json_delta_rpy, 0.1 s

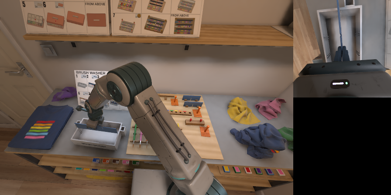R 401 482 119, 3 26 -96, 100 -10 0, 3. Base. Camera 4 154 801, 69 3 -72, 5 -100 0

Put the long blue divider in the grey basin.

{"arm": {"position": {"x": 0.9, "y": -0.2, "z": -2.9}, "grip": 0.00}}
